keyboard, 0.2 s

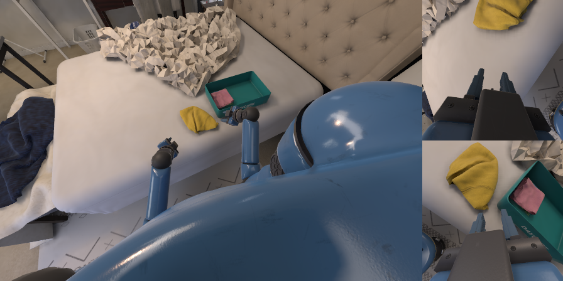R 81 666 519, -43 73 52, 29 -44 85, 38. L -217 692 356, -9 70 71, 56 63 -55, 38. Base. Camera 809, 0 88 48, 100 0 0

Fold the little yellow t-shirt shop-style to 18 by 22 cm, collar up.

R> a12 f11 s12 i4 q5 L> d29 f10 w16 i2 e1
